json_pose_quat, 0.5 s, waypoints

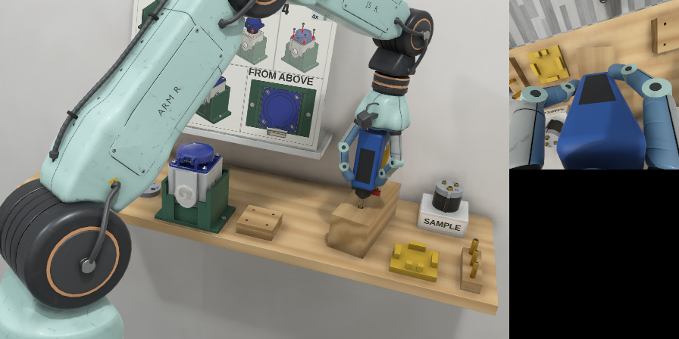R 441 -291 141, -12 4 -99, 70 71 -6, 44, tips 0 -26 146, 41 5 147, -10 21 142. Base. Camera -474 -350 591, 85 26 -46, 32 -95 6
{"arm": {"position": [0.441, -0.291, 0.141], "rotation": [0.061, -0.382, -0.922, 0.006], "gripper": 0.044, "thumb": [0.000, -0.026, 0.146], "index": [0.041, 0.005, 0.147], "middle": [-0.010, 0.021, 0.142]}, "base": [0.000, 0.000, 0.000]}

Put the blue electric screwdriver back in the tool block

{"arm": {"position": [0.437, -0.290, 0.165], "rotation": [0.062, -0.382, -0.922, 0.005], "gripper": 0.069, "thumb": [0.000, -0.040, 0.146], "index": [0.039, 0.016, 0.146], "middle": [-0.035, 0.023, 0.146]}}
